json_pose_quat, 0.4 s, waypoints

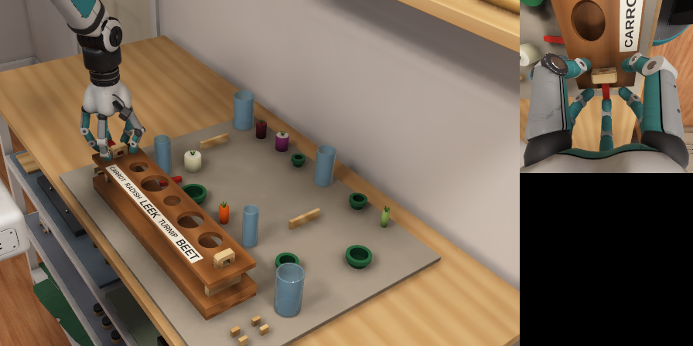R 442 215 971, 0 -3 -100, -54 84 -2, 57, tips 0 -49 147, 46 -15 147, 18 24 149, -18 26 149, -30 -8 150. Base. Camera 3 -905 1729, 49 65 -58, 82 -58 4
{"arm": {"position": [0.442, 0.215, 0.971], "rotation": [0.004, 0.283, -0.959, 0.012], "gripper": 0.057, "thumb": [0.000, -0.049, 0.147], "index": [0.046, -0.015, 0.147], "middle": [0.018, 0.024, 0.149], "ring": [-0.018, 0.026, 0.149], "little": [-0.030, -0.008, 0.150]}, "base": [0.000, 0.000, 0.000]}

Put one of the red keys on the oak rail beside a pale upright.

{"arm": {"position": [0.442, 0.220, 0.979], "rotation": [0.031, 0.291, -0.951, 0.094], "gripper": 0.051, "middle": [0.017, 0.022, 0.149], "ring": [-0.015, 0.018, 0.145], "little": [-0.025, -0.008, 0.150]}, "base": [0.000, 0.000, -0.001]}
